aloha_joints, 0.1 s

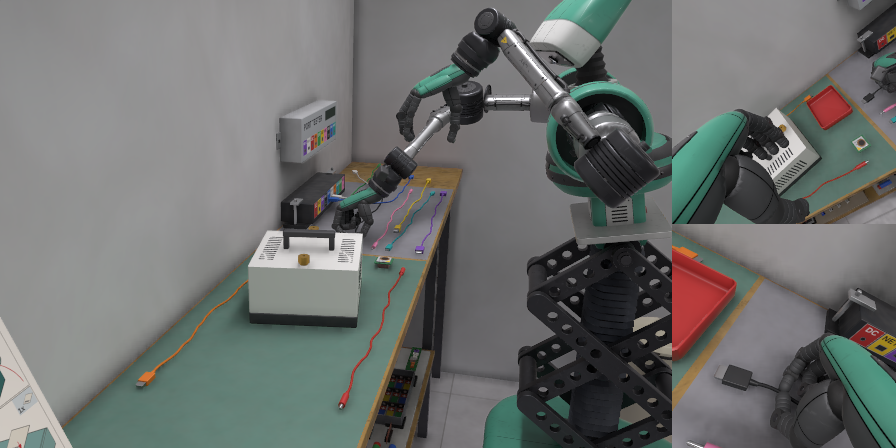R joints 101 10 -110 84 -129 55 -80, 582 94 -2, 1 23 -97, 100 -5 0, 0, tips 18 38 107, 19 52 108, 7 44 67, -10 42 60, -22 40 55. L joints -30 84 85 131 94 -96 36, 373 332 308, 0 0 -100, -100 0 0, 61, tips 15 -9 125, 21 -85 126, 4 -85 125, -12 -86 122, -27 -87 110. Torso joints 192. Base. Camera 218 1621 538, 24 -92 -30, -97 -26 1
[-0.529, 1.473, 1.490, 2.294, 1.639, -1.677, 0.629, 0.63, 0.015, -0.009, 0.125, 0.021, -0.085, 0.126, 0.004, -0.085, 0.125, -0.012, -0.086, 0.122, -0.027, -0.087, 0.110, 1.756, 0.181, -1.916, 1.459, -2.247, 0.967, -1.401, 0.00, 0.018, 0.038, 0.107, 0.019, 0.052, 0.108, 0.007, 0.044, 0.067, -0.010, 0.042, 0.060, -0.022, 0.040, 0.055, 0.192, 0.000, 0.000, 0.000]

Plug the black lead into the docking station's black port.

[-0.529, 1.473, 1.490, 2.294, 1.638, -1.677, 0.629, 0.63, 0.015, -0.009, 0.125, 0.021, -0.084, 0.126, 0.004, -0.084, 0.125, -0.012, -0.086, 0.122, -0.027, -0.087, 0.109, 1.756, 0.181, -1.916, 1.460, -2.247, 0.967, -1.401, 0.00, 0.018, 0.037, 0.106, 0.019, 0.054, 0.107, 0.006, 0.044, 0.070, -0.010, 0.042, 0.062, -0.021, 0.040, 0.056, 0.192, 0.000, 0.000, 0.000]
